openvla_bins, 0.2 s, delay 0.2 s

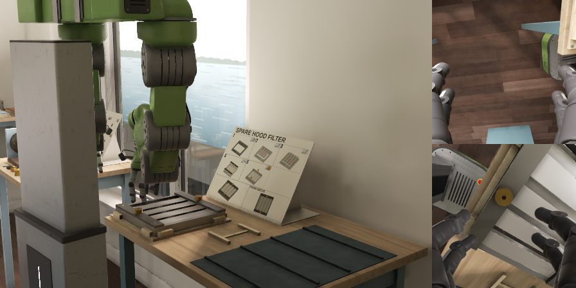R -230 165 1787, 0 98 21, 31 -20 93, 77, tips 18 -48 147, 18 46 147, -18 45 147, -18 -44 147. L -462 80 2015, 1 98 20, 47 17 -86, 126, tips 18 74 147, 18 -74 147, -18 -74 147, -18 74 147. Base. Camera 626, 0 -98 -20

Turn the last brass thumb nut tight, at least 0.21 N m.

155 121 111 128 128 128 163 128 128 128 128 128 128 128 128 128 128 128 128 128 128 128 128 128 128 255 128 128 128 128 128 128 128 128 128 128 128 128 128 128 128
